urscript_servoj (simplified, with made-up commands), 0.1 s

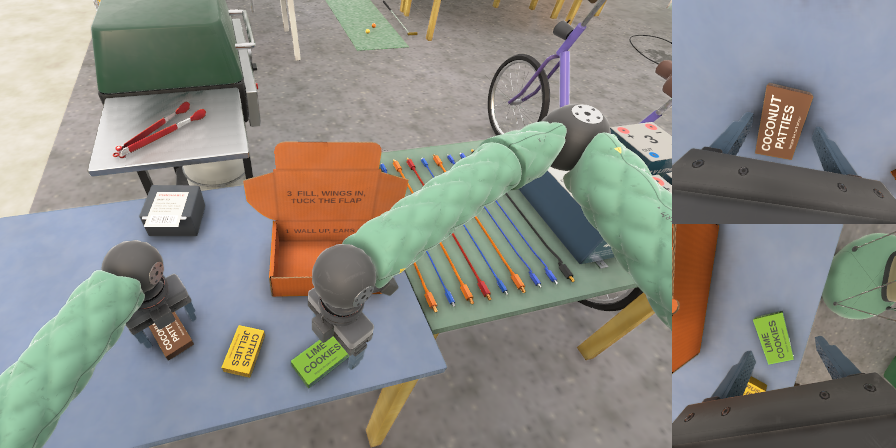R joints 98 27 -96 122 -86 84 0, 579 44 107, 0 0 -100, -100 -8 0, 84. L joints 85 50 -89 98 86 -87 53, 817 285 25, 0 0 -100, 9 -100 0, 83. Torso joints 534. Base. Camera 351 241 759, 53 -41 -75, -57 -82 5
right: servoj([1.7069, 0.4731, -1.6746, 2.1213, -1.4989, 1.4719, -0.0087])
right: rq_move(60)
left: servoj([1.4775, 0.8654, -1.5559, 1.7053, 1.4975, -1.5200, 0.9307])
left: rq_move(63)
set_torso([0.534])
set_base([0.000, 0.000, 0.0000])

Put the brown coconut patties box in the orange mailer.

left: servoj([1.4689, 0.8651, -1.5566, 1.7048, 1.4901, -1.5127, 0.9309])
set_base([0.000, 0.000, -0.0002])
